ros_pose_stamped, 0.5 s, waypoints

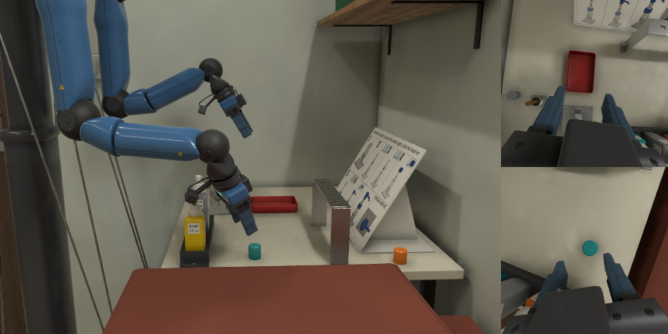R 463 -225 98, 31 33 -89, 44 -88 -18, 56. L 480 181 259, 50 -5 -86, -9 -100 0, 56. Base. Camera 449 -1266 466, 3 98 -22, 100 -3 -1
right_pose: {position: {x: 0.4634, y: -0.2245, z: 0.0976}, orientation: {x: -0.950, y: -0.207, z: -0.191, w: 0.135}}
right_gripper: {position: 0.0556}
left_pose: {position: {x: 0.4797, y: 0.1812, z: 0.2594}, orientation: {x: 0.964, y: -0.045, z: 0.260, w: 0.012}}
left_gripper: {position: 0.0562}
base: {forward: 0.0000, left: 0.0000, turn_left: 0.000}

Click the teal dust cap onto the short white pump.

right_pose: {position: {x: 0.4678, y: -0.2320, z: 0.0752}, orientation: {x: -0.894, y: -0.382, z: -0.215, w: 0.091}}
left_pose: {position: {x: 0.4797, y: 0.1812, z: 0.2593}, orientation: {x: 0.964, y: -0.045, z: 0.260, w: 0.012}}
base: {forward: -0.0001, left: 0.0004, turn_left: 0.001}
